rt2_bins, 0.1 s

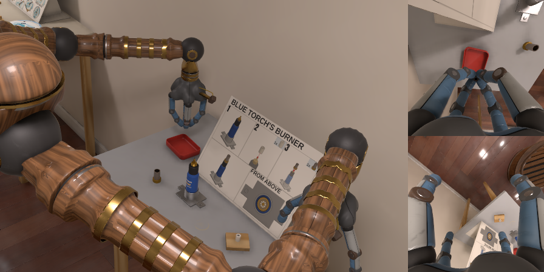R 635 -508 267, 0 0 -100, 0 100 0, 195, tips 0 -110 179, 109 0 179, 0 109 179, -109 0 179. L 808 227 132, -1 -1 -100, -58 -82 1, 8, tips 0 13 178, 14 0 178, -1 -14 179, -14 0 179. Base. Camera -116 -928 1107, 54 62 -57, 78 -61 8

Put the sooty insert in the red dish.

0 128 128 128 128 128 128 0 128 128 128 128 128 128 128 128 128 128 128 128 130 132 117 129 128 122 255 128 128 128 128 128 128 128 128 128 128 128 128 128 128 128
